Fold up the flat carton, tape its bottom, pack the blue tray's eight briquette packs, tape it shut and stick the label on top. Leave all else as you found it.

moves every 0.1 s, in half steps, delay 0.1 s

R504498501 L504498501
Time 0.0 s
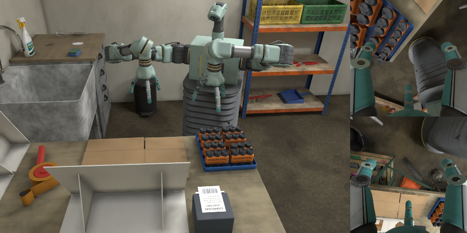C532 R464673587500600500596500473142t500418647i571541647m429541647e419640634 L540664552500600500404500527142t500582647i571459647m429459647e610612556

R504494501 L503494503
R503484503e501488496 L503484503e498488499
R501468503e501472498 L501470503e498474499
R501452503e501456498 L502452501e496458499
R502438501e501444496 L502440501e496448501
R504434501e503440497 L504434501e497442501
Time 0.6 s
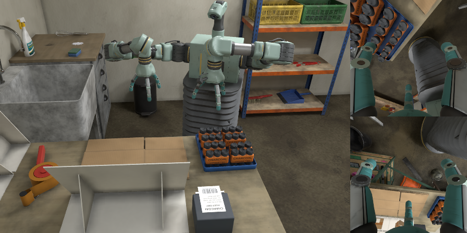C532 R464670587500600500596500473142t500418647i571541647m429541647e419636635 L540660552500600500404500527142t500582647i571459647m429459647e610608556

R504436501e501442496 L503436503e497444501
R504440501e501446496 L503442503e498446499
R502444501e501446496 L501444503e496448499
R502444501e501446496 L502444501e496448499
R501444503e501446498 L502444501e498450499
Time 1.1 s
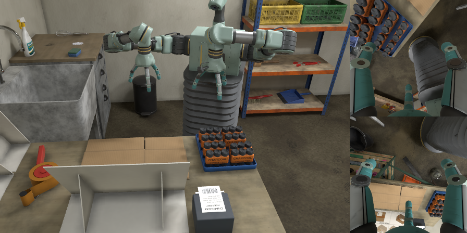C532 R464657587500600500596500473142t500418647i571541647m429541647e419624634 L540648552500600500404500527142t500582647i571459647m429459647e610596557

R503444503e501448496 L504446501e498450499
R503446503e501450496 L503448503e499452497
R504446501e501450496 L503446503e499450497
R504446501e501448496 L504446501e499450497
R504444501e501446496 L504444501e498448499
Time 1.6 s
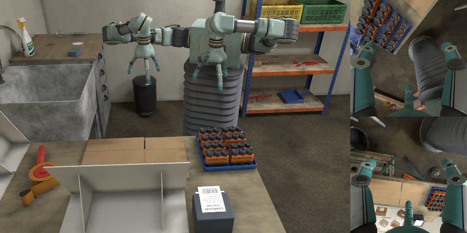C532 R464646587500600500596500473142t500418647i571541647m429541647e419613634 L540637552500600500404500527142t500582647i571459647m429459647e610585557

R503448503e501450496 L504450501e499452497
R503458503e499458497 L503460503e497458495
L503476503
R502488501
hold
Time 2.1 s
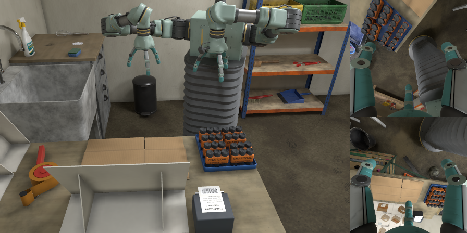C532 R464637587500600500596500473142t500418647i571541647m429541647e419604635 L540628552500600500404500527142t500582647i571459647m429459647e610576556

L502496501
hold
hold
hold
B501499501
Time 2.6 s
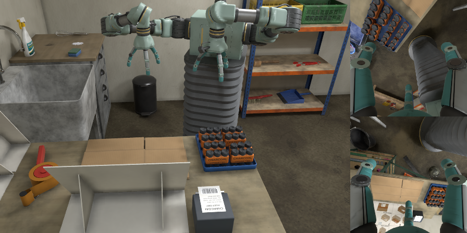C532 R464637587500600500596500473142t500418647i571541647m429541647e419603635 L540628551500600500404500527142t500582647i571459647m429459647e610575556

B503493503
B506485507
B510477512
B513469516
B516461520
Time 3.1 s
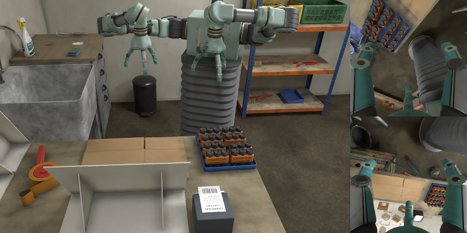C532 R459637584500600500597500475142t500418647i571541647m429541647e413603631 L537628550500600500403500525142t500582647i571459647m429459647e606575556

B520455523
B523449526
B524444529
B526441531
B528439532
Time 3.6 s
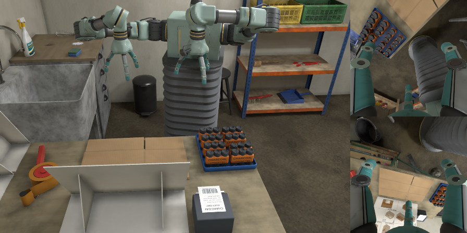C532 R438637570500600500599500485142t500418647i571541647m429541647e391603614 L518628544500600500401500516142t500582647i571459647m429459647e589575557

B528437532
B528436533
B528436533
B528438532
B526441530
